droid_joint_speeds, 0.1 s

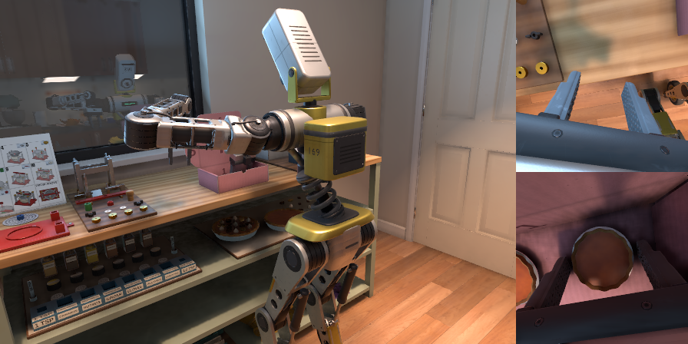R joints 78 17 -87 83 62 -81 67, 535 -36 20, 31 0 -95, 1 -100 0, 80. L joints 131 79 -115 127 93 -87 22, 375 314 174, 27 0 -96, -41 -91 -11, 51. Torso joints 418. Base. Camera -765 779 453, 79 -55 -27, -58 -81 -4

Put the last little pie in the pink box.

[0.07, 0.03, 0.05, 0.10, 0.05, -0.10, 0.02, 0.27, 0.00, 0.00, 0.00, 0.00, 0.00, 0.00, 0.00, 0.54, 0.000, 0.000, 0.000, 0.00]
